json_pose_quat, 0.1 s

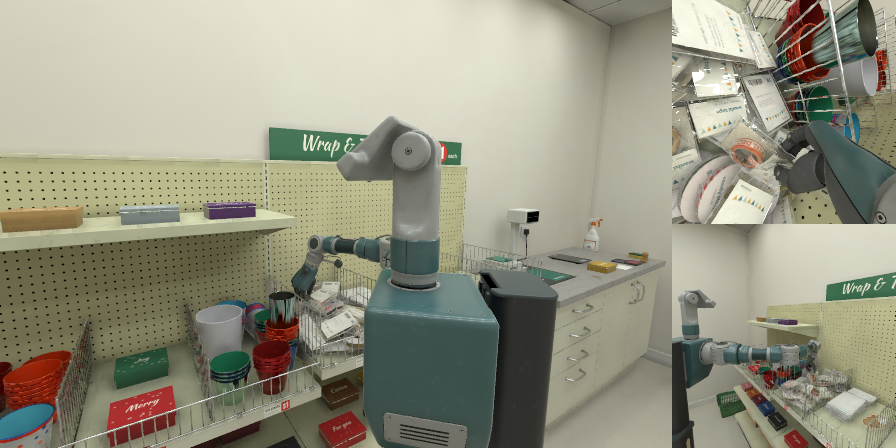R 458 -652 153, 15 -49 -86, 39 83 -40, 3, tips 15 39 124, 24 58 125, 6 56 124, -10 41 62, -22 40 56. Camera 49 501 616, 24 -96 -14, -97 -24 0
{"arm": {"position": [0.458, -0.652, 0.153], "rotation": [0.125, 0.173, 0.948, -0.236], "gripper": 0.003, "thumb": [0.015, 0.039, 0.124], "index": [0.024, 0.058, 0.125], "middle": [0.006, 0.056, 0.124], "ring": [-0.010, 0.041, 0.062], "little": [-0.022, 0.040, 0.056]}}

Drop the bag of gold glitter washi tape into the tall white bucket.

{"arm": {"position": [0.460, -0.655, 0.155], "rotation": [0.125, 0.185, 0.956, -0.188], "gripper": 0.001, "thumb": [0.015, 0.040, 0.123], "index": [0.024, 0.057, 0.125], "middle": [0.006, 0.056, 0.125], "ring": [-0.010, 0.041, 0.063], "little": [-0.021, 0.040, 0.056]}}
